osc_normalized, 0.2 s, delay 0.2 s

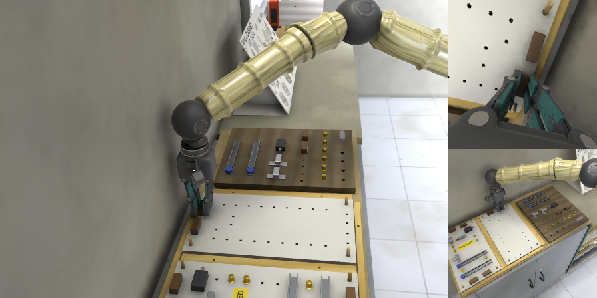R 927 -98 54, 1 0 -100, 99 -15 1, 16. Base. Camera 770 837 777, 8 -85 -52, -100 -4 -9

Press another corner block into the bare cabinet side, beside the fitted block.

[0.001, -0.001, 0.062, 0.000, 0.000, 0.000, 1.00, 0.000, 0.000, 0.000]
